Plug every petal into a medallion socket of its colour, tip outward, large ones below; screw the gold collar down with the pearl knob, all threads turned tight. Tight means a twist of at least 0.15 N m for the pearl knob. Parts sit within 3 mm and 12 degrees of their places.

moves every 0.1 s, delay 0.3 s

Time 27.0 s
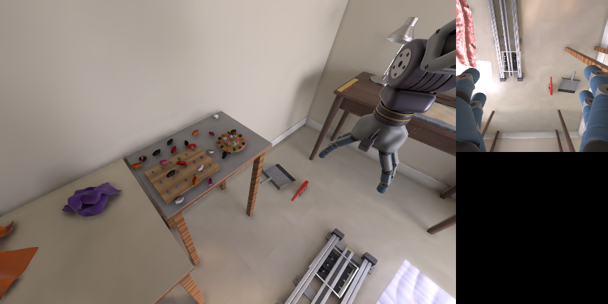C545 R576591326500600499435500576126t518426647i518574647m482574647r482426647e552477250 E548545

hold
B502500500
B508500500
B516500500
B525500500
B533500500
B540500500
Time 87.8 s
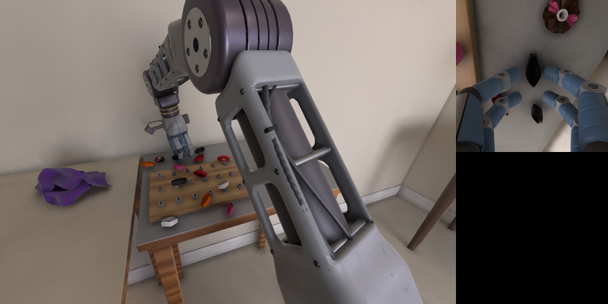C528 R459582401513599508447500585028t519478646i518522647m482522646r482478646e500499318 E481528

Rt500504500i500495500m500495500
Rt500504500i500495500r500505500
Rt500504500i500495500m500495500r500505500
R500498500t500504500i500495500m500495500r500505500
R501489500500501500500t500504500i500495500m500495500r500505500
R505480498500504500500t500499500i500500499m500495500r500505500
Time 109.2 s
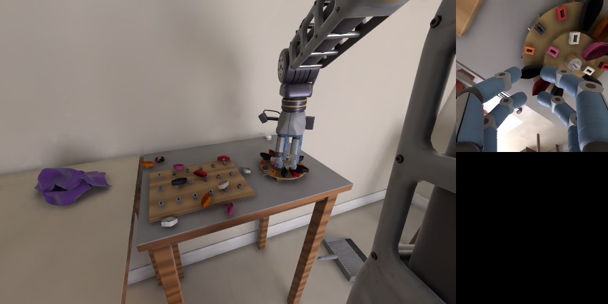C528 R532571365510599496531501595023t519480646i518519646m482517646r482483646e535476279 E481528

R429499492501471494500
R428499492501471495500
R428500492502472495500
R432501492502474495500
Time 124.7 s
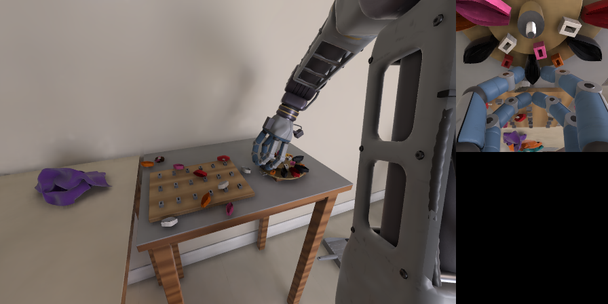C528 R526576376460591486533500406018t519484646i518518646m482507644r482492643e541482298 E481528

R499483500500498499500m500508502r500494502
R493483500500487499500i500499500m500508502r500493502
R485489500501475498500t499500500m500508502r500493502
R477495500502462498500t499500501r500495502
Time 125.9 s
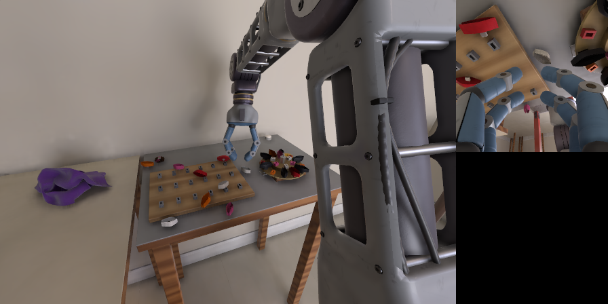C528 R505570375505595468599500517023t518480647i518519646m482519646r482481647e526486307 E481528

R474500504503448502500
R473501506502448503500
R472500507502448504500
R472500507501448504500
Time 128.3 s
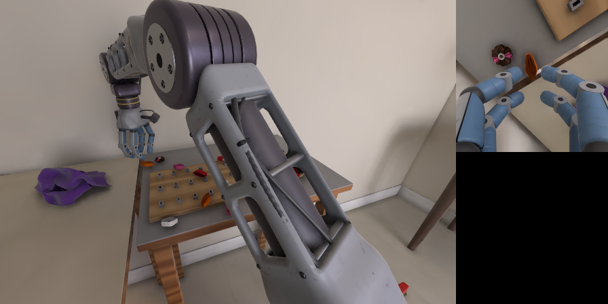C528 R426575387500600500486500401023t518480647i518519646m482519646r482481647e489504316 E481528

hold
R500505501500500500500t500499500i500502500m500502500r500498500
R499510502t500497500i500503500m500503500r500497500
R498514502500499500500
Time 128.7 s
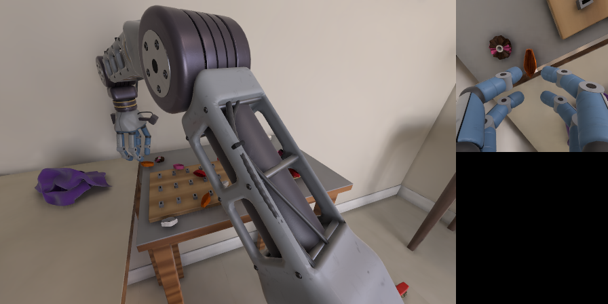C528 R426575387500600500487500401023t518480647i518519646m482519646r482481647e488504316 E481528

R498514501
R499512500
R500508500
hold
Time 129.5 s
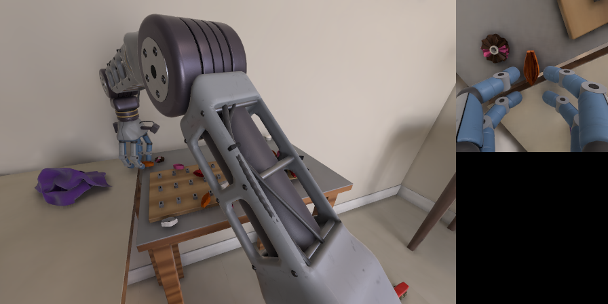C528 R425582388500600500488500401028t518478647i518522646m482522647r482478647e487506317 E481528

Rt500506500i500496500m500495500r500505500
Rt500506500r500505500
Rt500506500i500496500m500495500r500505500
Rt500506500i500496500m500495500r500505500
R500498500t500506500i500496500m500495500r500505500
R501491500500501500500t500500499i500501500m500495500r500505500
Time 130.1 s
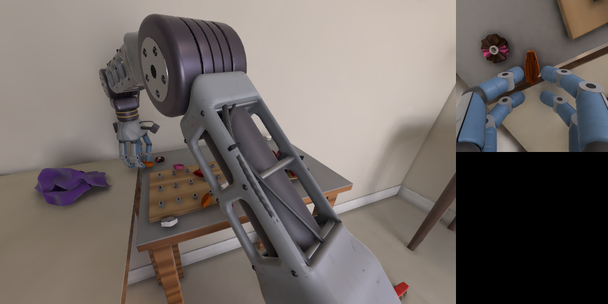C528 R425582388500600500488500401018t518484647i518518646m482517647r482483647e487506317 E481528

R505480501500503500500t500503498i500497499m500499499r500502499
R518466501500513500500t500512495i500484494m500488494r500513494
R535459501500524500500t500520491i500472487m500477487r500523487
R553464502500535500500t500525487i500464480m500470482r500530482
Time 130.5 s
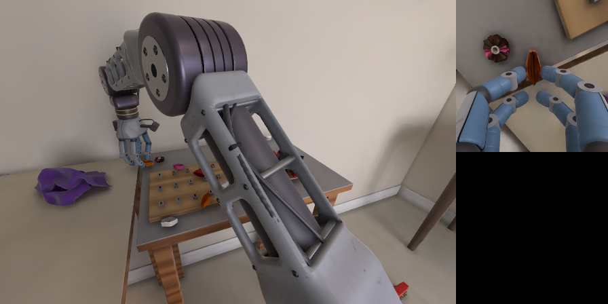C528 R426578388500600500486500401017t518486647i518519647m482512646r482489647e488505317 E481528

R565476503500543500500i500464480m500475485r500525484
R571487502500546500500r500524485
R572496501500546500500i500465481
R572500500500547500500
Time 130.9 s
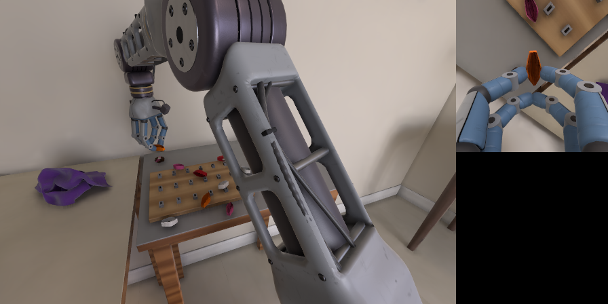C528 R451563388500600501435500424012t518488646i518517646m482505643r482495643e501494311 E481528

R572500499500547500500
R573499498500547500500
R573500497499547499500
R573500496499547499500
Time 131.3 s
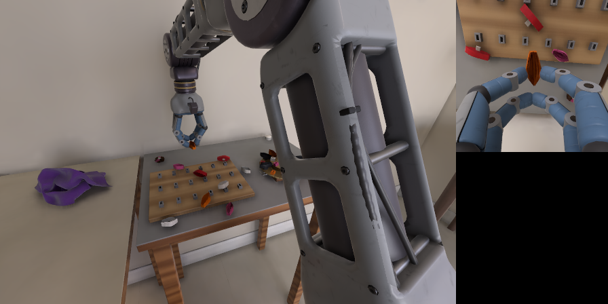C528 R482563388500600501401500483012t518488646i518517646m482505643r482495643e517485303 E481528

R573500495500547500500t500523488i500466482m500477487r500523486
R573499493500546500500
R572500492500546499500
R570500492499547499500
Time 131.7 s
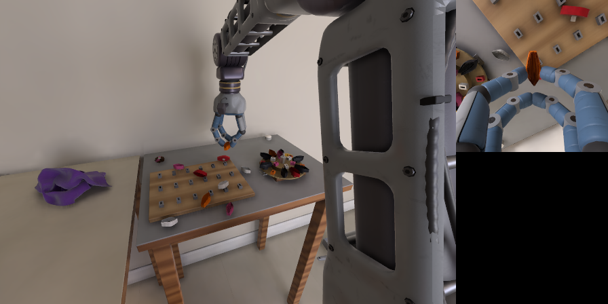C528 R513563385500600500414500551013t518488646i518517646m482505643r482495643e529481295 E481528

R569500491499547499500
R569502490500547499500
R566506490500545499500
R555517492500538500500
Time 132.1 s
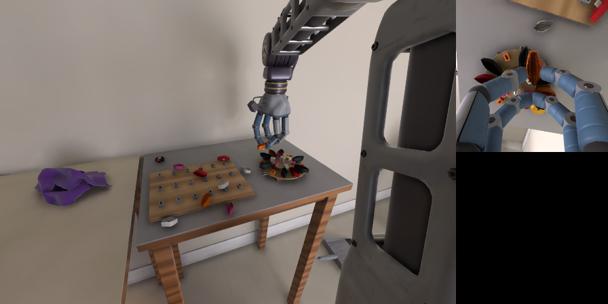C528 R543563381500600499466501594013t518488646i518517646m482505643r482495643e537479290 E481528

R541527494500529500500
R523526497500517499500
R509519499
R501510500500501499500
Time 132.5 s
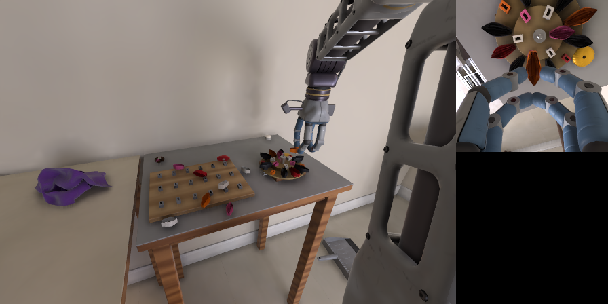C528 R563569377499600499514501599013t518488646i518517646m482505643r482495643e543479290 E481528

hold
hold
hold
R500502499500502501500
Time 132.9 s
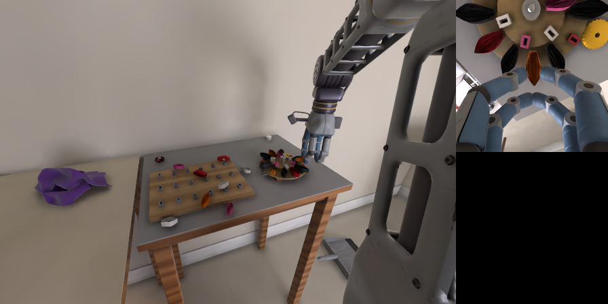C528 R565575377500600499520501598013t518488646i518517646m482505643r482495643e544480292 E481528

R500504498500504501500
R500505499
R501505500
R501505500
R500505500t500522489i500467482m500478487r500522487
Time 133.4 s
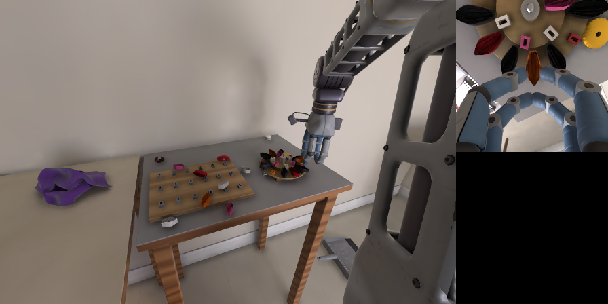C528 R565576377499600499523501597013t518488646i518517646m482505643r482495643e544480292 E481528

R499505500
hold
R500501500
hold
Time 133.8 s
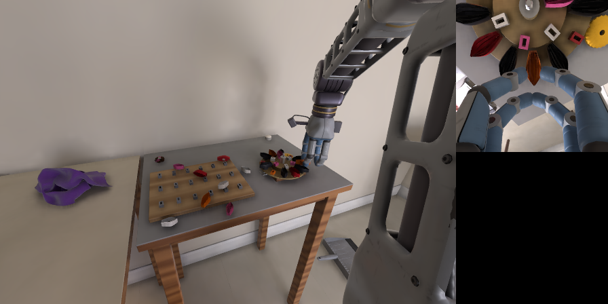C528 R565578377499600499523501597013t518488646i518517646m482505643r482495643e545480292 E481528

hold
Rt500512495i500482493m500488494r500512494
Rt500501500i500499500m500499500r500501500
Rt500499500i500501500m500501500r500499500
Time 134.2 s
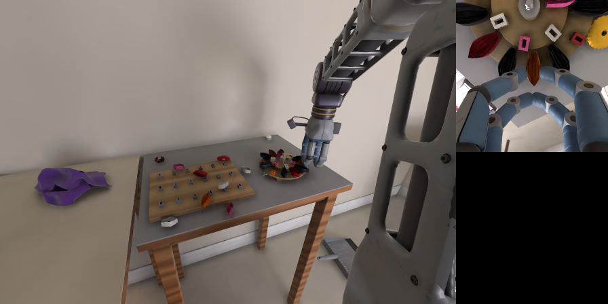C528 R565578377499600499523501597012t518488646i518517646m482505643r482495643e545480293 E481528

hold
Rt500500499i500501500m500500499r500500499
R500501500t500500499i500501500m500501499r500500499
Rt500495499i500505500m500505500r500496500
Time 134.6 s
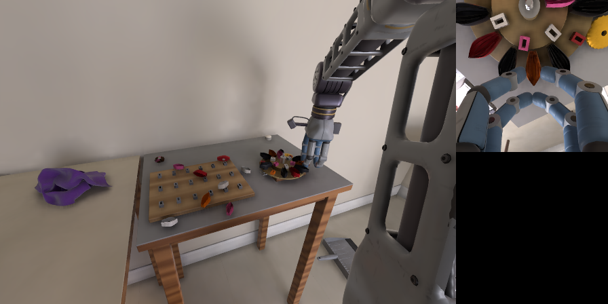C528 R565578377499600499523501597016t518486647i518518646m482507644r482493644e545480292 E481528

R500499500t500494500i500507501m500508502r500491502
R500492500t500493500i500508501m500509503r500490503
R497484499500499500500i500508501m500507503
R486482494500492498500t500495501i500503501m500505502r500495502
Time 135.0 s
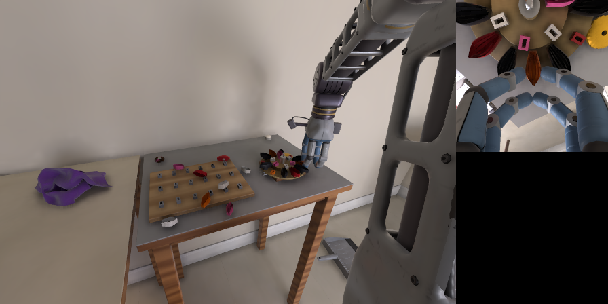C528 R565578377499600499523501597020t518484646i518520646m482511644r482490644e545480292 E481528

R473485488500484496500t500500501i500498500r500497501
R457491482500476495500t500502500i500496500
R446496477500470494500i500495500
R440499474501466493500i500496500
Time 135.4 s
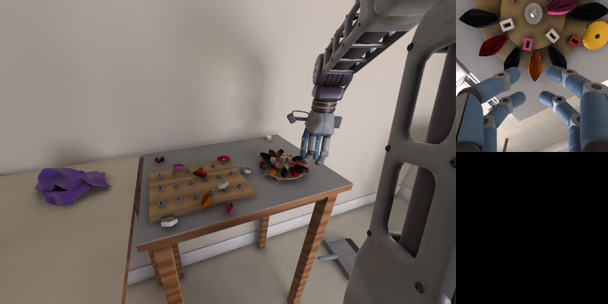C528 R559571374502600499512501599032t518478647i518526647m482518647r482482647e542478287 E481528

R439499474502466493500i500496500
R438499474502466494500
R438499473503466495500
R438499472504466496500
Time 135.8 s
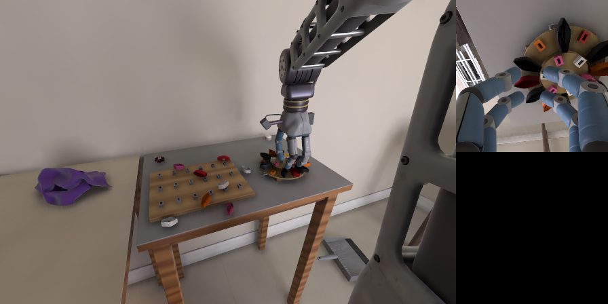C528 R539570366511599503471500596025t518480646i518521647m482519647r482481647e536476273 E481528

R438499471504466496500
R438499471505467497500
R442500473505469498500
R455502479504476499500
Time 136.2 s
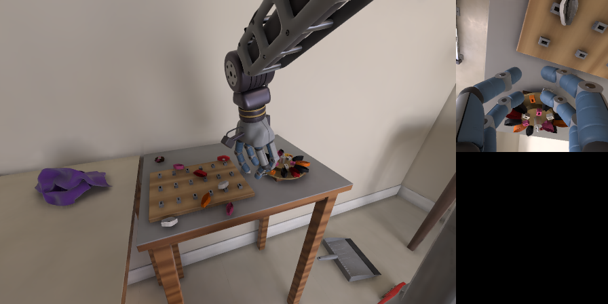C528 R509570353515597517424501565023t518480646i518519647m482519647r482481647e536475263 E481528

R470503486503484499500
R485502493501492500500
R495501498500497501500
hold
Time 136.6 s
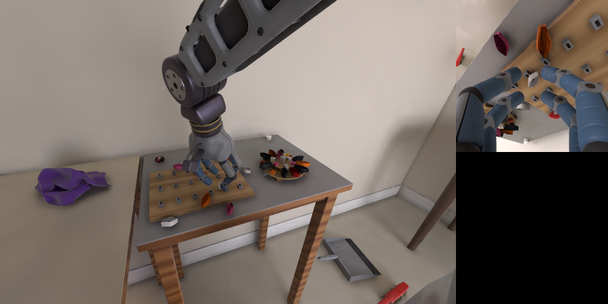C528 R491570345511596527407501535023t518480646i518519647m482519647r482481647e538475260 E481528

hold
hold
hold
R500505500500499500500t500498500i500503500m500503500r500497500
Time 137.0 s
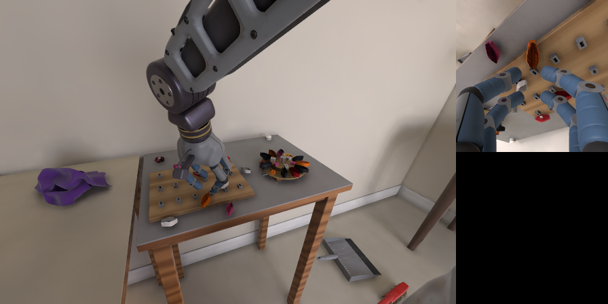C528 R488571344509595528405500531023t518480646i518519647m482519647r482481647e539475259 E481528

R500511500
R499514500500499500500m500503500
R499514500500499500500
R500512500
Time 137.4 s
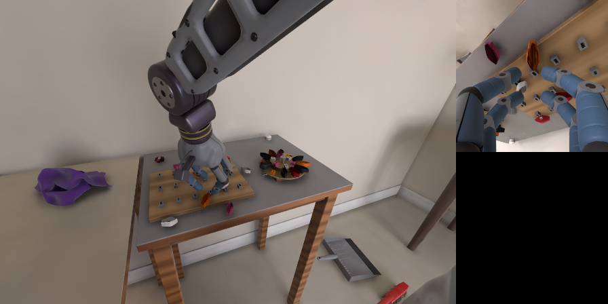C528 R488573344509595528405500530026t518479646i518521647m482521647r482479647e538475260 E481528

R500508500
hold
R500501500
hold
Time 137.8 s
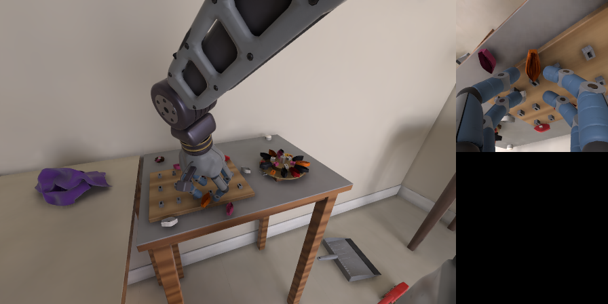C528 R488578344509595528404500529028t518478646i518522647m482522647r482478647e537475262 E481528

hold
Rt500503500i500496500m500496500r500504500
Rt500504500i500494500m500495500r500505500
Rt500504500m500495500r500505500
Rt500504500i500494500m500495500r500505500
Rt500504500i500494500m500495500r500505500
